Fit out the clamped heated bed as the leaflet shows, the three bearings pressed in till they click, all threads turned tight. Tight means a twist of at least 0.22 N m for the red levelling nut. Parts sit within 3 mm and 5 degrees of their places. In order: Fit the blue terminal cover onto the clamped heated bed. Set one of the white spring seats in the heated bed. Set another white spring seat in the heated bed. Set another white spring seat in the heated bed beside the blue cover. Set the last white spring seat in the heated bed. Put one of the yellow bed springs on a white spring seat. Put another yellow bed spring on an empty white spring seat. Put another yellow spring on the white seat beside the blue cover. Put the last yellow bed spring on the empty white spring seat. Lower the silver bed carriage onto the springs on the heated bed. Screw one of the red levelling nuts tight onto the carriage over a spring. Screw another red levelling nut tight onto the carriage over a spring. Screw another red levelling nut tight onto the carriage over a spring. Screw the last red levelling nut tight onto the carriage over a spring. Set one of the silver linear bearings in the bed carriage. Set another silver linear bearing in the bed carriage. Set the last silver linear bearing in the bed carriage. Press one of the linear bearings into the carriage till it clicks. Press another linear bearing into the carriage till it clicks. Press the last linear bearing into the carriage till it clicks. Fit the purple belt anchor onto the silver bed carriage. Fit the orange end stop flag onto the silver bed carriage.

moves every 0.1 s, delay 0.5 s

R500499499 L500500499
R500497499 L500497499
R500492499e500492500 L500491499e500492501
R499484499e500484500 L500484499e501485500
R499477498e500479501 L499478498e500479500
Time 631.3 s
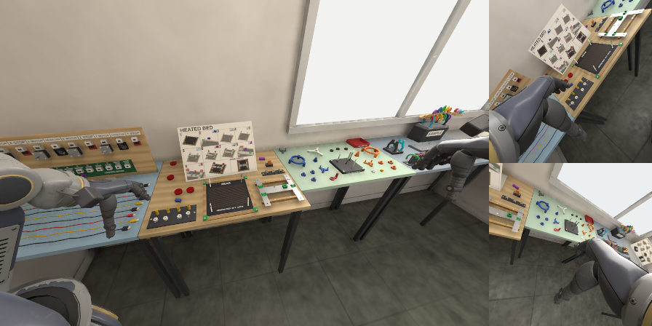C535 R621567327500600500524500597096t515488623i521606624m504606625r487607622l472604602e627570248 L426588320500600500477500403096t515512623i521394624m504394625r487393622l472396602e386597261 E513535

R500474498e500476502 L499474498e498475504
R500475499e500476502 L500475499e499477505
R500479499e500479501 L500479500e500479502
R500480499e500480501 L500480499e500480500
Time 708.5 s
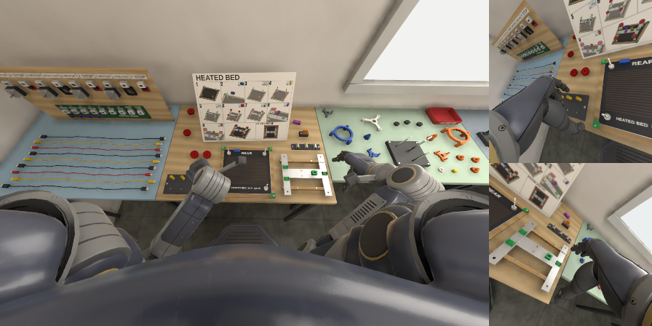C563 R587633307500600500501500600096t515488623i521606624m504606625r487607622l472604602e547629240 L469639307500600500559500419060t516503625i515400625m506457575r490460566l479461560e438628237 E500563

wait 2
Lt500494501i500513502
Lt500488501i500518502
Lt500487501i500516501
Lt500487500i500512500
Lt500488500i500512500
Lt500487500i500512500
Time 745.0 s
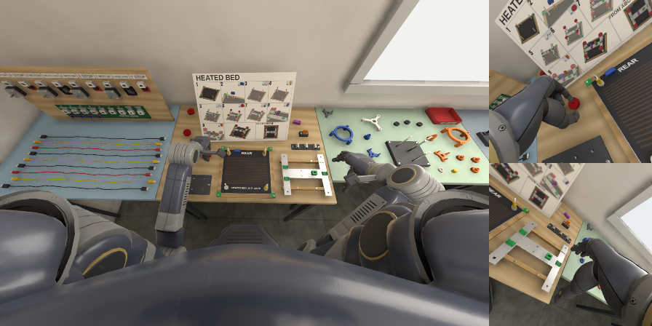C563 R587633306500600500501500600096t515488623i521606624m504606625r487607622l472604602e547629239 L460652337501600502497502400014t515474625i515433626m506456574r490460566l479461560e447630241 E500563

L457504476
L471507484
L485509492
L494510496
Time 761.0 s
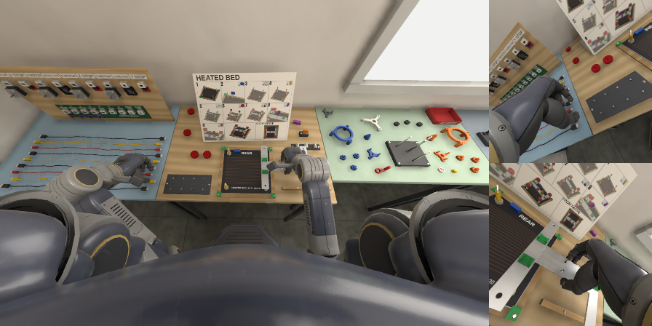C563 R541650324500600500503500600038t515519624i523573625m506572625r490542556l478541551e551627226 L417633309500600500498500400014t515474624i515432626m507456574r490460566l478460559e451629237 E500563

R466503502
R482506500
R494507499
R499507499
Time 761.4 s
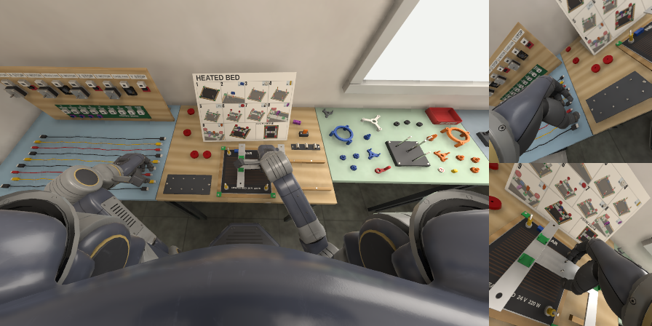C563 R517649326500600500503500600038t515519624i523573625m506572625r490543556l478541551e556629238 L417633309500600500498500400014t515474624i515432626m507456574r490460566l478460559e451629237 E500563

hold
hold
R501499499
hold
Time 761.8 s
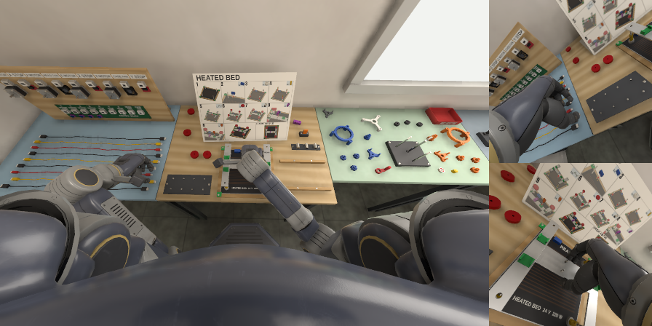C563 R504651327500600500503500600038t515519624i523573625m506572625r490543556l478541551e556630250 L417633308500600500498500400014t515474624i515432626m507456574r490460566l478460559e451629236 E500563

hold
hold
hold
R501499500
R501500500500500501500
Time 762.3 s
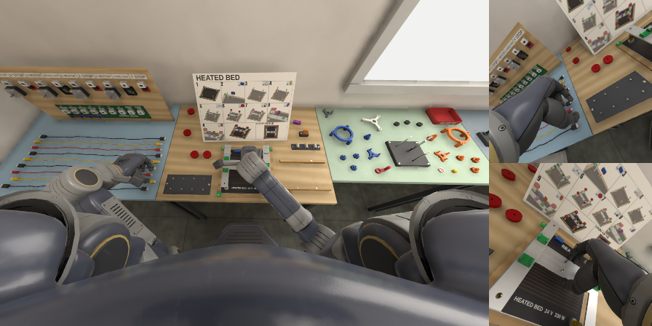C563 R504652327500600500503500600038t515519624i523573625m506573625r490543556l478541551e556630249 L417633308500600500498500400014t515474624i515432626m507456574r490460566l478460559e451629236 E500563

R501500500
R501500500500499501500
R501501500
R501502499
R500503499
R500504499
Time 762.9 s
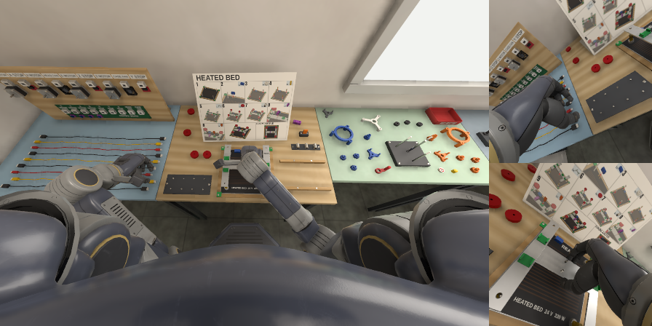C563 R504653327499600500503500600038t515519624i523573625m506572625r490543556l478541551e556630249 L417633308500600500498500400014t515474624i515432626m507456574r490460566l478460559e451629236 E500563

hold
R501500499
hold
hold
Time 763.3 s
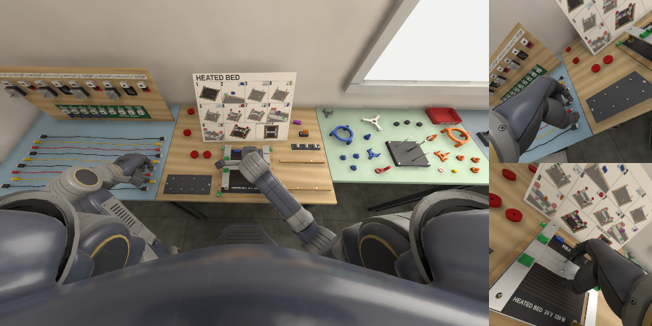C563 R504654327499600500502500600038t515519624i523573625m506573625r490543556l478541551e556630248 L417633308500600500498500400014t515474624i515432626m507456574r490460566l478460559e451629236 E500563

hold
R500504499
R500508499
R501508499
R501506499t501520496i500490498m500491498
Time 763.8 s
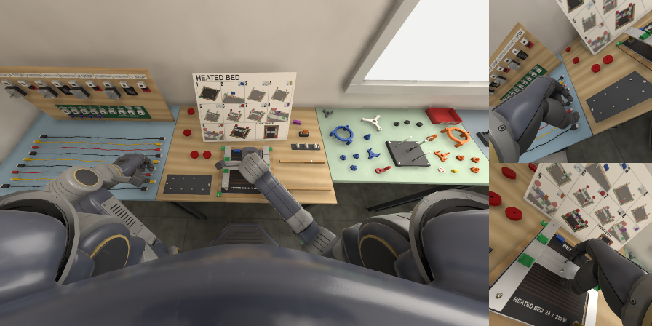C563 R504655327499600500502500600038t515519624i523573625m506573625r490543556l478541551e556630248 L417633308500600500498500400014t515474624i515432626m507456574r490460566l478460559e451629236 E500563

R501504499t500507499i500497499m500497499
Rt500499500i500501500m500501500
Rt500498500i499502500m500502500
Rt500497500i499503500m500503500
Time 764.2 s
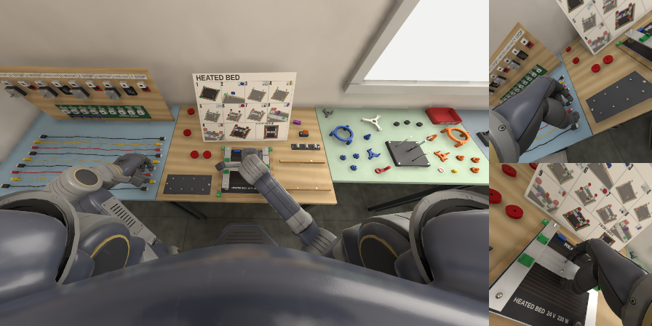C563 R504657327499600500502500600038t515519624i523573625m506573625r490543556l478541551e556630247 L417633308500600500498500400014t515474624i515432626m507456574r490460566l478460559e451629236 E500563

Rt500496500i500504500m500504500
Rt500489500i500511500m500511500r500498504l500499504
Rt500490500i501511500m500511500l500499503
R500499499r500498507l501498506
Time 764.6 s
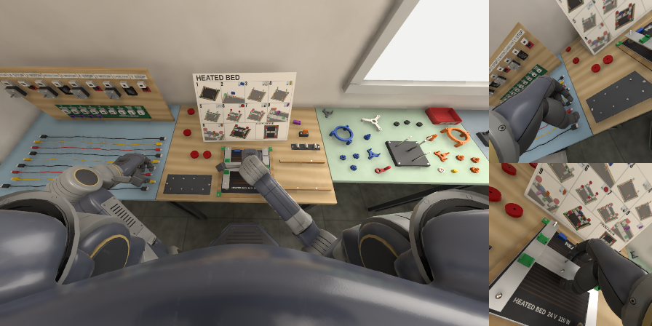C563 R504659328498600500502500600042t515518624i523574625m506574625r490543556l478541551e557630246 L417633309500600500498500400014t515474624i515432626m507456574r490460566l478460559e451629237 E500563

Rr500500504l501500503
Rr500500504l500501503
Rm500501500l500500502
Rr500500502
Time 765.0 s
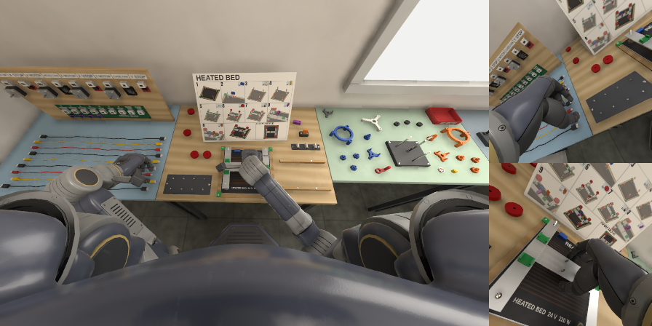C563 R504659327499600500502500600057t515510624i523582625m506582625r490542558l478541553e557630246 L417633309500600500498500400014t515474624i515432626m507456574r490460566l478460559e451629236 E500563

hold
Rr500499501l501500501
Rr500499501l501500501
hold
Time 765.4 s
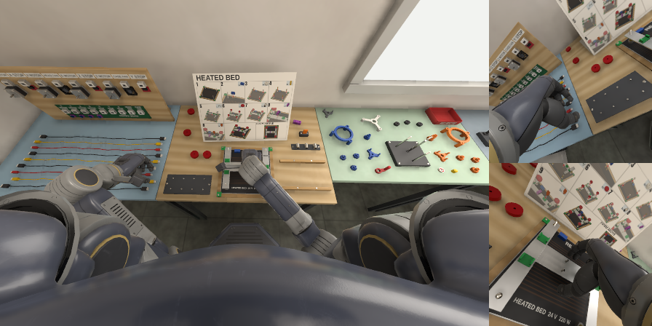C563 R504659327499600500502500600067t515505624i524587625m506587625r490541563l478540557e557630246 L417633309500600500498500400014t515474624i515432626m507456574r490460566l478460559e451629236 E500563

hold
Lt500504501i500495501m499500504
Lt500515502i501483502m499498520
Lt500528501i504472501m498478542
Lt500532498i507470497m497446544
Lt500524496i506480496m500447527
Li505490497m502460507
Lm503482500
hold
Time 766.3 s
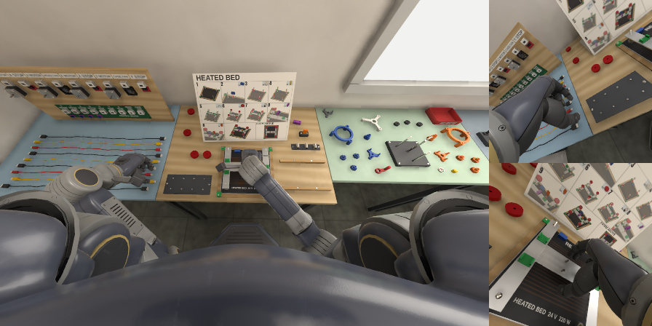C563 R504659328499600500502500600067t515505624i524587625m506588625r490540566l479540559e557630246 L417633309500600500498500400023t515479626i515425627m506457582r490460566l478460559e451629236 E500563

hold
hold
R501494499 L505504507500503500500t500491502i500502500m500504500
R502488499 L510508515500506500500t500483502i500510500m500512500
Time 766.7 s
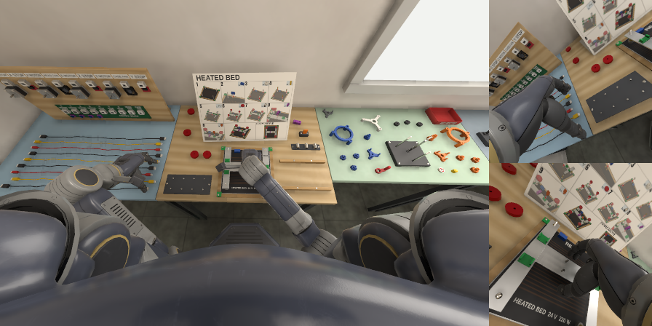C563 R504659327499600500502500600067t515505624i524587625m506588625r490540566l479540559e557630246 L417633309500600500498500400096t515511623i522398626m505401625r490460566l478460559e451629236 E500563

R507483498 L513510519500507500500t500485501m500512500
R515480496 L514511519500508500500t500490500m500512500
R529481491 L514510519500508500500t500491499i501507499m500512500
R541483488 L513510519500507500500t500495500i501510500m500512500
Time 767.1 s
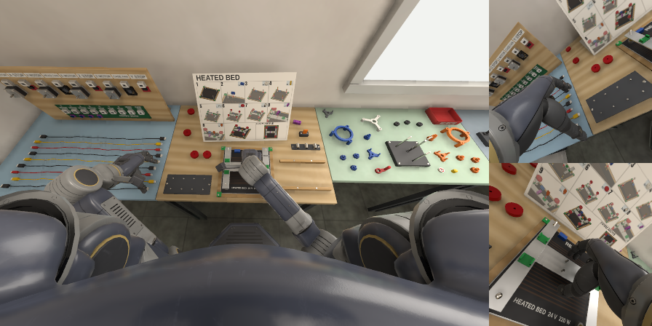C563 R504659327499600500502500600067t515505624i524587625m506588625r490540566l479540559e557630246 L417633309500600500498500400096t515512623i523398626m507394625r490460566l478460559e451629236 E500563

R547486487 L513510520501508501500t500495500i500509500m500505500
R549489488 L513510519501508501500t500496500i500504500m500504500
R548490488500500499500 L513510520501508500500t500496500
R548489488 L512511520500508500500t501484498i499506499m500509498r500499498l501500499
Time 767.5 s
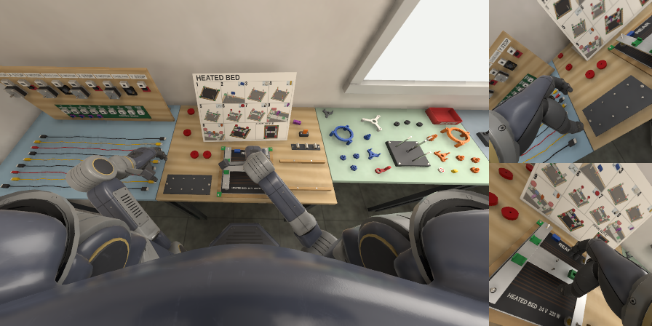C563 R509651326498600500502500600067t515505624i524587625m506588625r490540566l479540559e557630245 L422638317501600500486500401071t515495625i523409626m507409625r490460566l478460559e451629239 E500563

R548489488 L513511519500508500500t500497500i500503500m500502500r500499500l501501500
R548489487 L513510519501508500500t500503500i500499500m500499500r500500501
R547489487 L513510520501507500500l500500501
R547489487500500499500 L513511520500507500500i500498500
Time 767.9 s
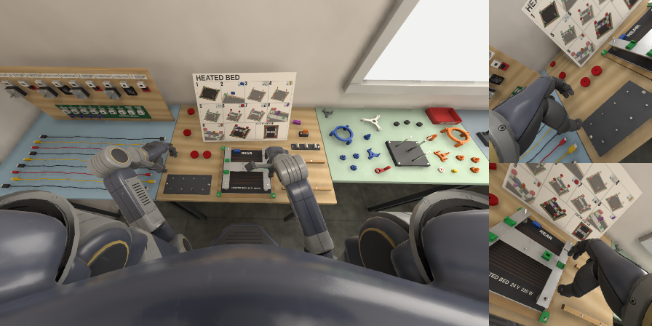C563 R529645321498600500502500600067t515505624i524587625m506588625r490540566l479540559e555628231 L428643327500600500474500403055t515488624i524418626m507418625r490460566l478460559e451630245 E500563

R548490488 L512511519500508500500
R548490488500499499500 L512510518501509500500
R547489488 L511511516501508500500
R546489488 L509511514500506500500
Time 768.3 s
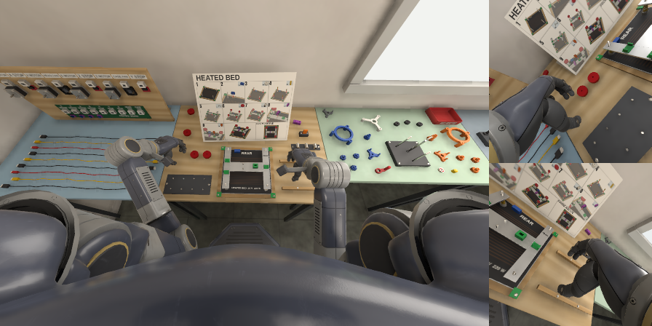C563 R551640315499600500502500600067t515505624i524587625m506588625r490540566l479540559e550626222 L434648336500600500463500407049t515484624i524420625m507420625r490460566l479461559e453630251 E500563

R538491489 L506511510500503500500
R527494492 L504511505
R514497495 L502510501
L500508499
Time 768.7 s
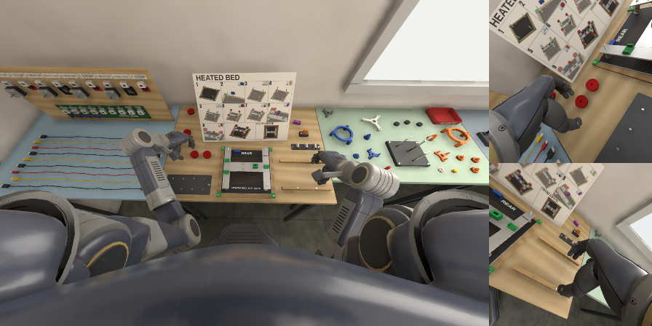C563 R572636310500600500501500600067t515505624i524587625m506588625r490540566l479540559e545627226 L439653344500600500451500413052t515487624i524419625m507419625r490460566l479461560e455629258 E500563

R500499499
L500501499
hold
hold
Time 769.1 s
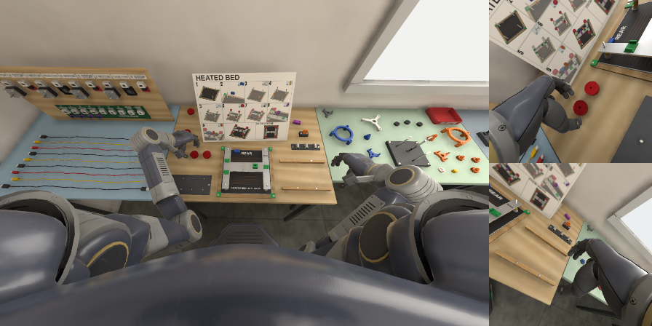C563 R586633306500600500501500600067t515505624i524587625m506588625r490540566l479540559e547629238 L442659348500600500448500415052t515487624i524419625m507419625r490460566l479461560e455628261 E500563

hold
L501507500
L501514501
L501515500
L500512499
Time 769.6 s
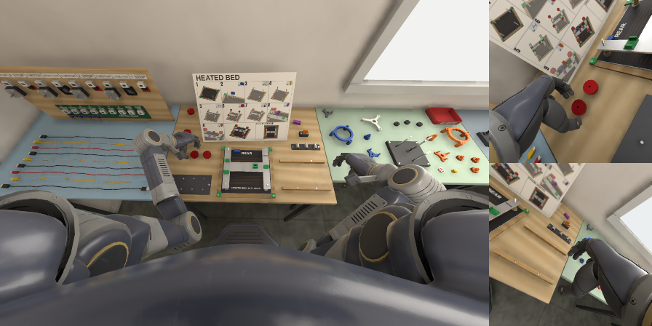C563 R587632306500600500501500600067t515505624i524587625m506588625r490540566l479540559e547629239 L442660348500600500448500415052t515487624i524419625m507419625r490460566l479461560e455628260 E500563

L500507499
hold
hold
Lt500495500i500504500m500504500
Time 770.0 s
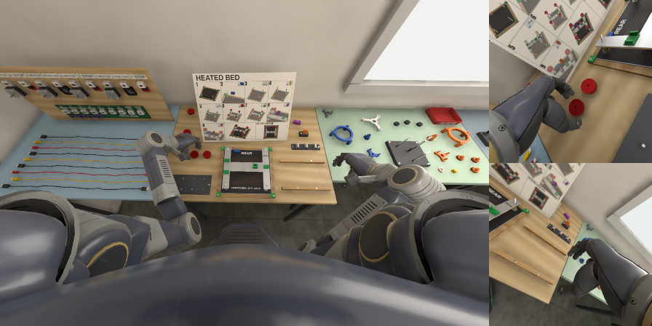C563 R587632306500600500501500600067t515505624i524587625m506588625r490540566l479540559e547629239 L442664349500600500448500415052t515487624i524419625m507419625r490460566l479461560e455629260 E500563

Lt500494500i500505500m500505500
Li500505500
Lt500496500i500505500m500505500
Lt500496500i500505500m500505500
Li500505500
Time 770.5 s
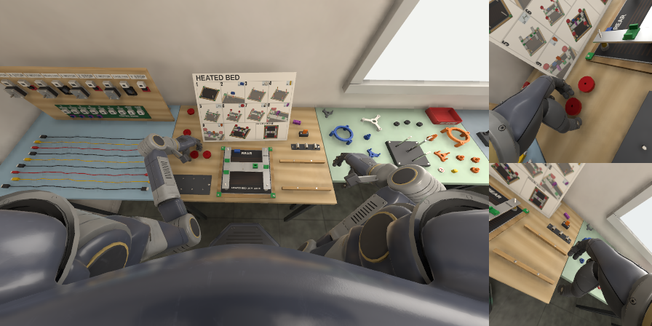C563 R587632306500600500501500600067t515505624i524587625m506588625r490540566l479540559e547629239 L442667349500600500448500415052t515486624i524419625m507420625r490460566l479461560e455629259 E500563

Lt500496500i500505500m500505500
Lt500496500i500505500m500504500
Lt500501500i500500499m500505500
Lt500496499i500502499m500501499
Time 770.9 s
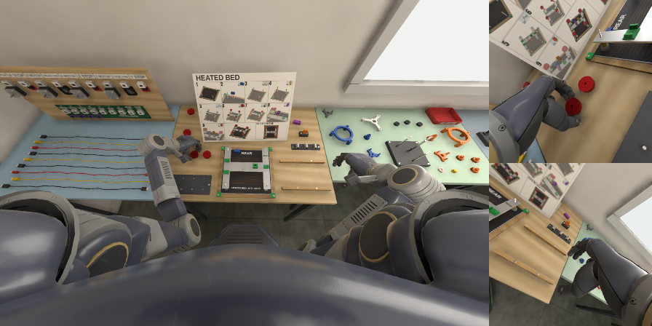C563 R587632306500600500501500600067t515505624i524587625m506588625r490540566l479540559e547629239 L442667349500600500448500415039t515480624i524426625m507426625r490460566l479461560e455629259 E500563

Lt501489498i499505499m500502499r500500498l500500498
Lt501483497i499507499m500504498r500500497
Lt501485497i499507499m499506498r500500497l501500497
Li499509498m499507498r500500497
Lt501486497r500500497l501499498
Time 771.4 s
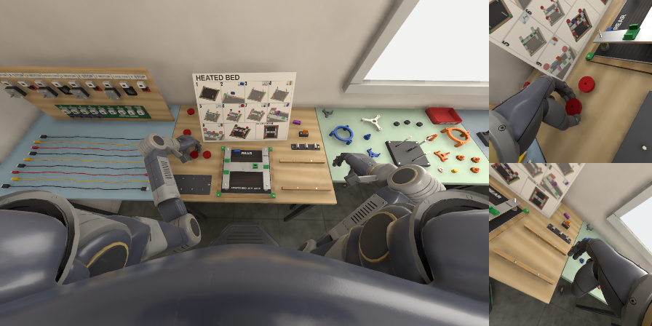C563 R587632306500600500501500600067t515505624i524587625m506588625r490540566l479540559e547629239 L442667349500600500448500415034t515480625i524430626m507431625r490460566l479461560e455629259 E500563

Lm500507498r500500497l500500498
hold
L500499499r500500497l500500498
L500495499e504499503
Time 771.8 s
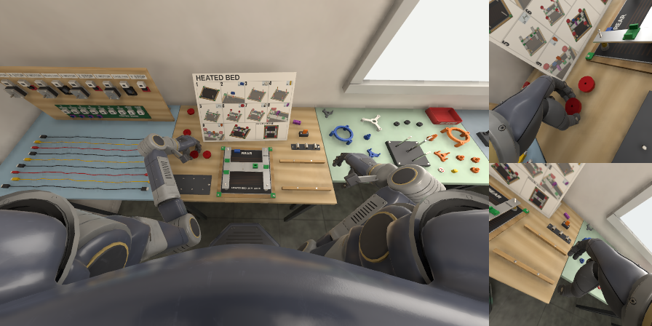C563 R587632306500600500501500600067t515505624i524587625m506588625r490540566l479540559e547629239 L442667349500600500448500415032t515477624i524430625m506430625r490460563l479461557e455629259 E500563

L501490498500501500500r500499497l500499498
L507483493500505500500
L513478486500510500500
L522480476500513500500r499499499l500499499
L529484468500515500500
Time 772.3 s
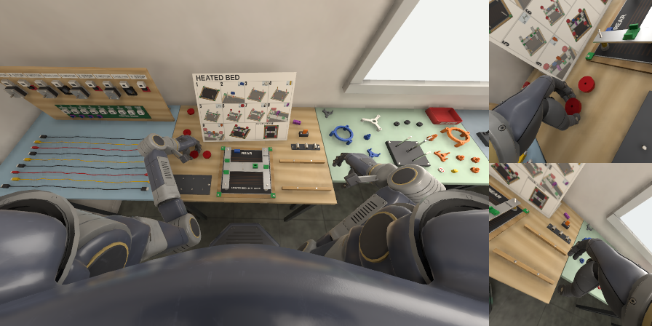C563 R587632306500600500501500600067t515505624i524587625m506588625r490540566l479540559e547629239 L442667349500600500448500415031t515477624i524431625m506431625r490460560l479460554e455629259 E500563

L533485464500516500500
L534486464500516500500t500486497r500498499
L534487464500516499500
L534487464500516499500
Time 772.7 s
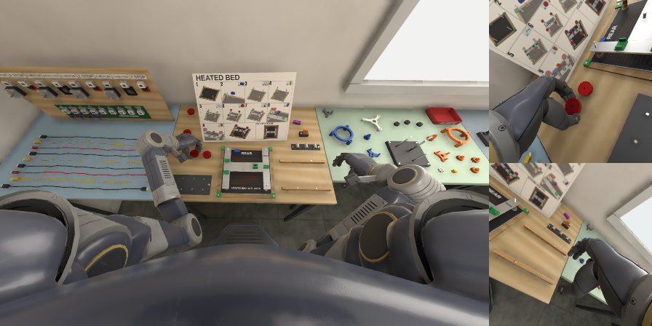C563 R587632306500600500501500600067t515505624i524587625m506588625r490540566l479540559e547629239 L445660346500600500441500419031t515477624i524431625m506431625r490459557l478459552e455629258 E500563

L534487463499515500500
L533488464499515500500
L530490467499515499500
L526493472500513499500
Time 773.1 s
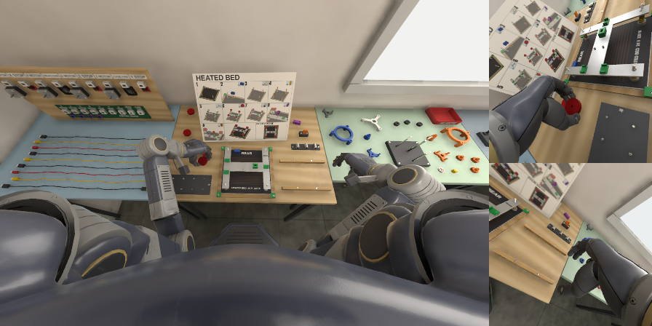C563 R587632306500600500501500600067t515505624i524587625m506588625r490540566l479540559e547629239 L459654331499600501424500435031t515477624i524431625m506431625r490458556l478458552e451630247 E500563

L517500482500508500500
L508505491
L503507496
L500507498500500499500
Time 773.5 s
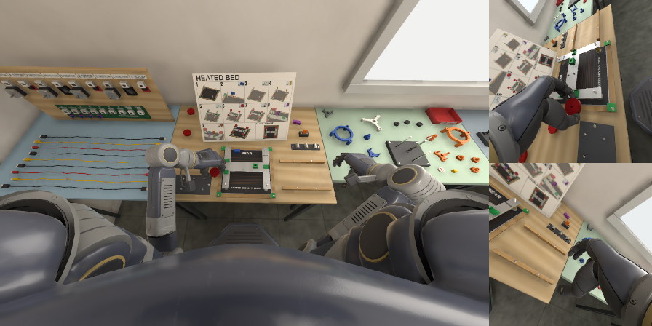C563 R587632306500600500501500600067t515505624i524587625m506588625r490540566l479540559e547629239 L474648315499600500411500455031t514477624i524431625m506431625r490457556l478458551e445629237 E500563

L499505499
hold
hold
hold
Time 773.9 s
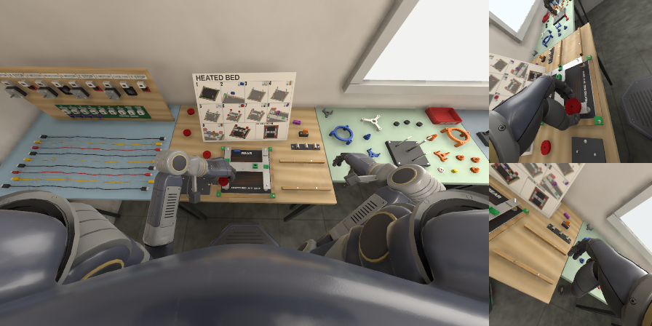C563 R587632306500600500501500600067t515505624i524587625m506588625r490540566l479540559e547629239 L481648307499600500406500467031t514477624i524431625m506431625r490457556l478458551e442628234 E500563

hold
L500502499
L501504499
L501506499
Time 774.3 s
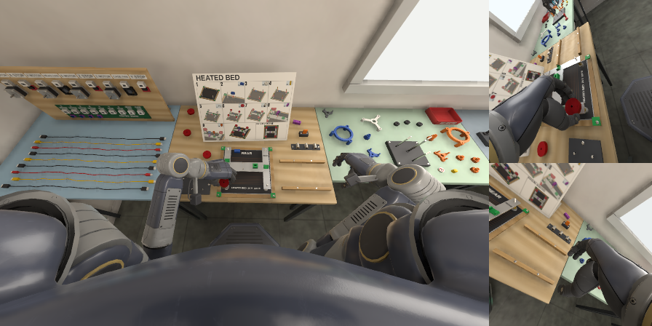C563 R587632306500600500501500600067t515505624i524587625m506588625r490540566l479540559e547629239 L482650306500600500406500467031t514477624i524431625m506431625r490457556l478458551e441628232 E500563

L500507499
L499507499
L499507499
hold
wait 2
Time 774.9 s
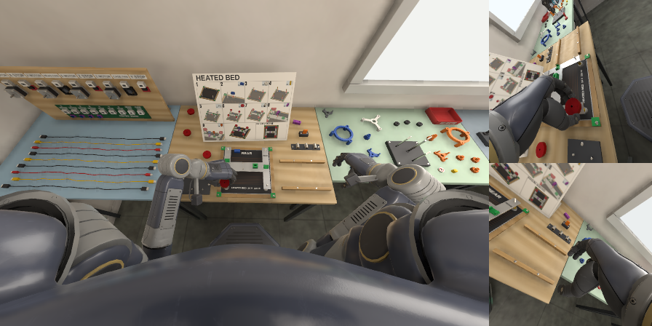C563 R587632306500600500501500600067t515505624i524587625m506588625r490540566l479540559e547629239 L482652307500600500406500467031t514477624i524431625m506431625r490457556l478458551e440628232 E500563

hold
hold
L501500500t501493499i499504499m500504499
L503500501t500501500i500501500m500501500
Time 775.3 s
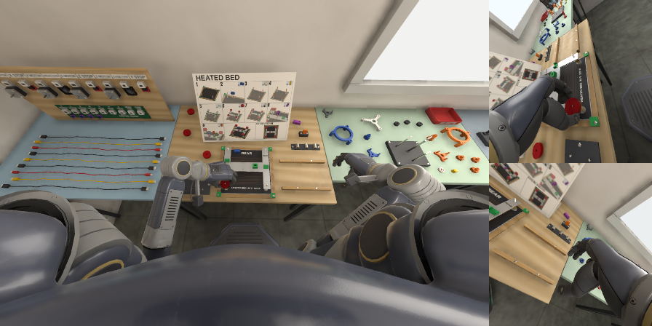C563 R587632306500600500501500600067t515505624i524587625m506588625r490540566l479540559e547629239 L482655307500600500406500467031t514477624i524431625m506430625r490457556l478458551e439627231 E500563

L504500502t500501500i500498500m500498500
L505500504t500501500i500496500m500496500
L505500511t500501500i500495500m500495500
L507499518t499500499i500495500m500495500r500501502l500500502
L514499517r500503503l500501504
L520500511t499494499r500501505l500501503
L522499498t502492499r500501503l501503504
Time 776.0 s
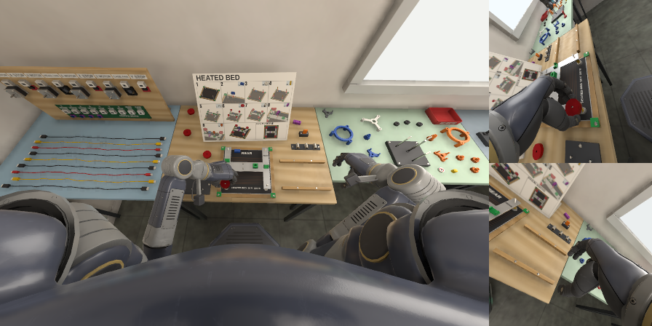C563 R587632306500600500501500600067t515505624i524587625m506588625r490540566l479540559e548629240 L483655307500600500406500467035t515481625i524431625m506431625r490457556l478458551e440628232 E500563

L520499486t504491500r500500502l501501504
L512499478t509492500r500500502l501501504
L501500473t512497501r500500502l501500502
L487501478t511505502r500500502l500500501
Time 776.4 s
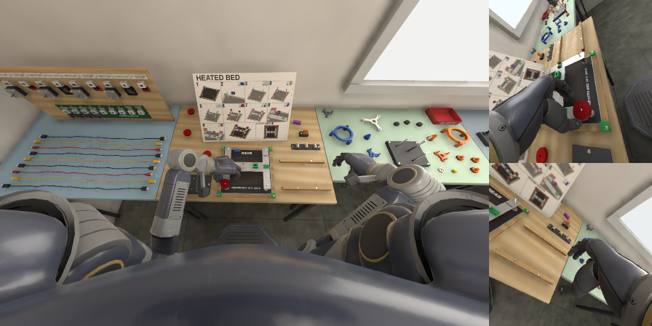C563 R587632306500600500501500600067t515505624i524587625m506588625r490540566l479540559e548629239 L486655313500600500406500466049t513489624i524425625m506425625r490458558l478459553e444629238 E500563

L478502488t507510502r500500502l500500501
L476502501t502512502r500500502
L479501512t497512502r500500502
L489500520t494509501
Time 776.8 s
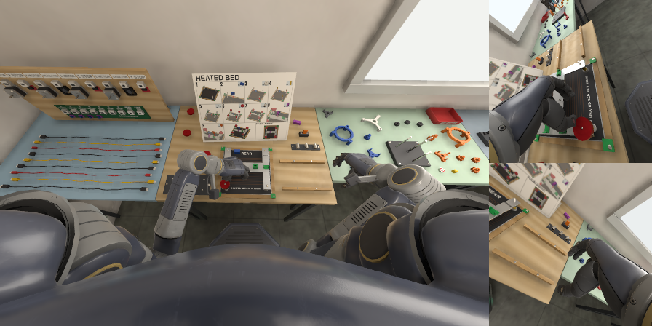C563 R587633306500600500501500600067t515505624i524587625m506588625r490540566l479540559e547629238 L493654310500600501406500467035t509474622i524424625m506424625r490459562l478461558e442629236 E500563

L501500523
L512500518t492499500
R500500499 L520499510t493494499
L523499498t496490499
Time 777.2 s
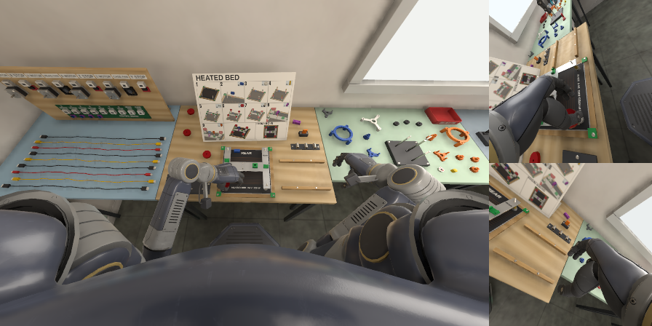C563 R587632306500600500501500600067t515505624i524587625m506588625r490540566l479540559e547629240 L487655305500600500406500467039t523478624i524424625m506424625r490459564l478461560e438627231 E500563

L521499487t501488499
L512499478t507489500
L501500473t513493501
L488501477t513502502
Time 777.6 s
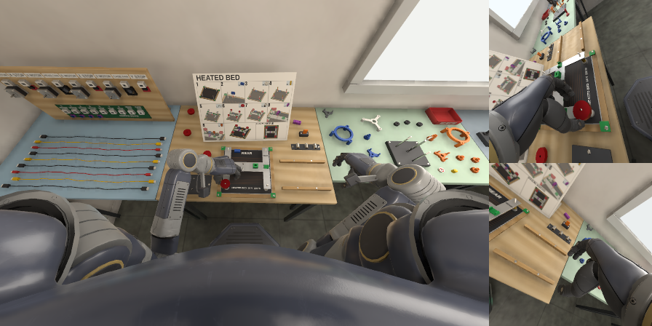C563 R587632306500600500501500600067t515505624i524587625m506588625r490540566l479540559e548629239 L486655313500600500406500466054t517493625i524424625m506424625r490459565l478461560e444629238 E500563

L478502486t510510503e487495485
L475502500t505513503
L478502512t499514502
L489501521t495511501
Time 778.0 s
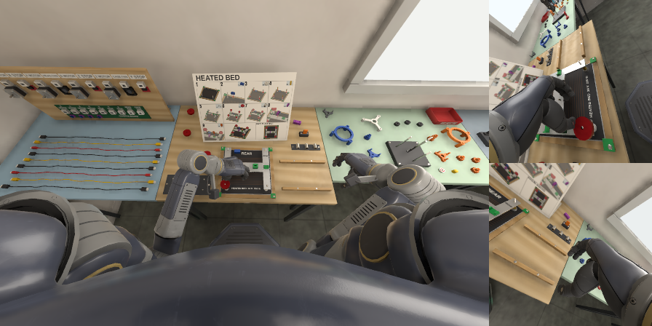C563 R587633306500600500501500600067t515505624i524587625m506588625r490540566l479540559e547629238 L493654310500600501406501467037t505476622i524424625m506424625r490459565l478461560e442629236 E500563

L501500524t493506500
L512500518t492500500
L520499510t493495499
L522499498t496491499
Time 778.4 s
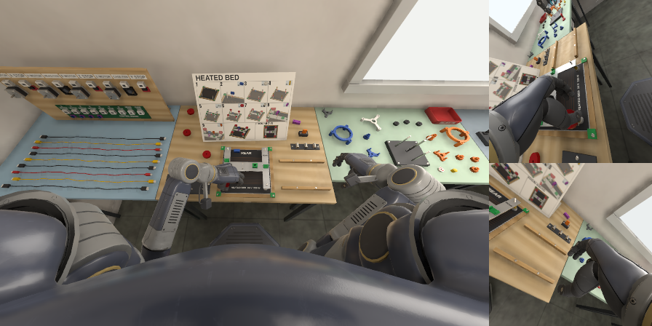C563 R587632306500600500501500600067t515505624i524587625m506588625r490540566l479540559e547629240 L487654305500600500406500467037t523476624i524424625m506424625r490459565l478461560e437627232 E500563

L521499487t501488499
L512499478t507488500
L502499473t514490501
L489501476t515500502
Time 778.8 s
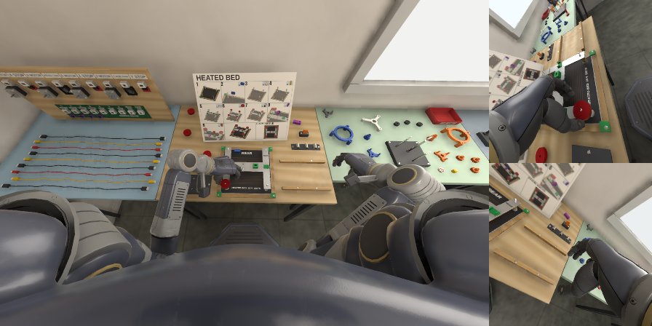C563 R587632306500600500501500600067t515505624i524587625m506588625r490540566l479540559e548629239 L486655313500600500406500466054t517493625i524424625m506424625r490459565l478461560e444629238 E500563

L479502485t513509503
L475502500t507513503
L477502511t501514502
L487502510t496512501
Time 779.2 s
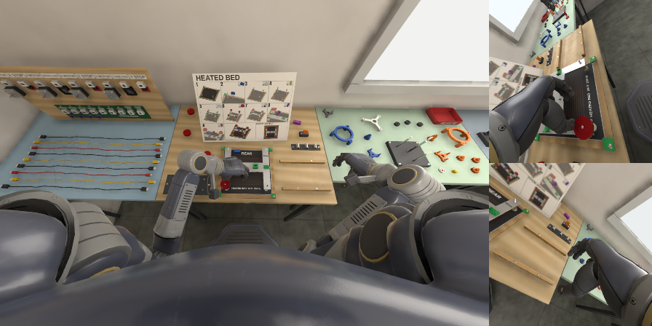C563 R587633306500600500501500600067t515505624i524587625m506588625r490540566l479540559e547629238 L493655310500600501406501467039t502478622i524424625m506424625r490459565l478461560e442629236 E500563

L496500505t494507500
Lt493503500
Lt494498500
Lt496496500
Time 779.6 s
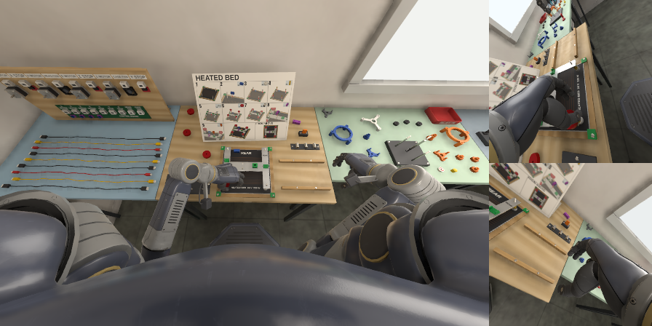C563 R587632306500600500501500600067t515505624i524587625m506588625r490540566l479540559e547629240 L487655305500600500406500467036t524475624i524424625m506424625r490459565l478461560e437627232 E500563

hold
L501500505t499496500
L503500515
L508499518t499495499
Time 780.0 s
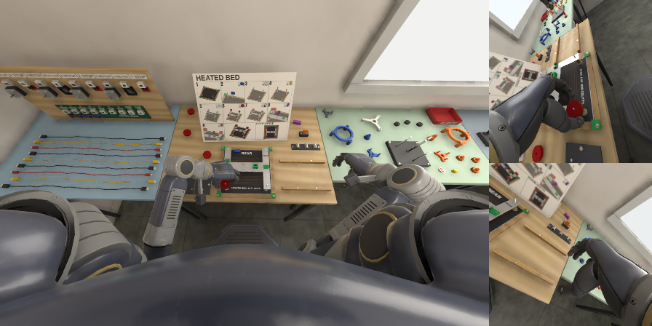C563 R587633306500600500501500600067t515505624i524587625m506588625r490540566l479540559e547629239 L484655308500600500406500466048t519487625i524424625m506424625r490459565l478461560e439628232 E500563

L517499514t498493499
L522499504t500491499
L523499492t503490499
L516499481
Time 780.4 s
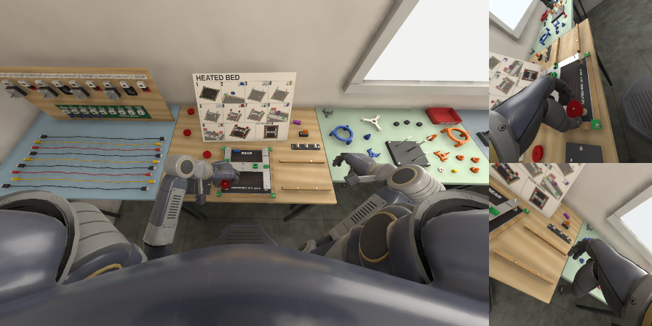C563 R587632306500600500501500600067t515505624i524587625m506588625r490540566l479540559e547629239 L484655308500600500406500467046t516485625i524424625m506424625r490459565l478461560e440628233 E500563

L505500474t509496500
L493501476t509503501
L482502483t507508502
L477502494t503511502
